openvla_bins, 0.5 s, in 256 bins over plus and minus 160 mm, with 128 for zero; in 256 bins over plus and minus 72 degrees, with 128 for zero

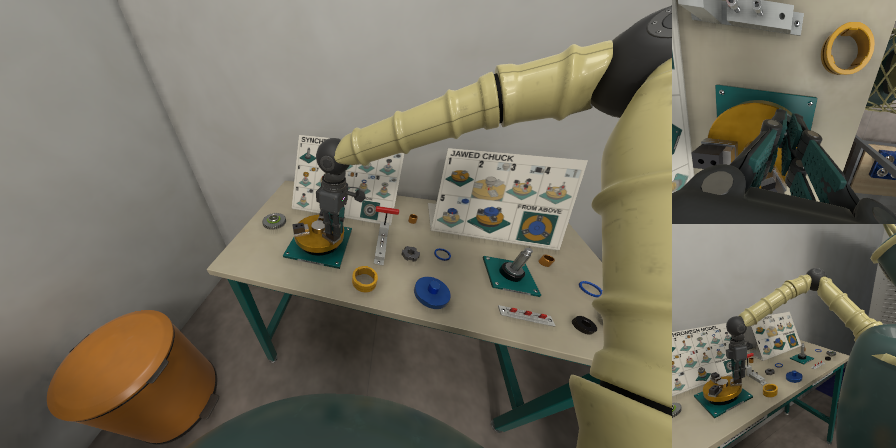R -6 14 693, 0 77 64, -41 58 -70, 6. Base. Camera 567, 0 -77 -64

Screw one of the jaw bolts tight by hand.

128 128 128 128 204 191 0 128 128 128
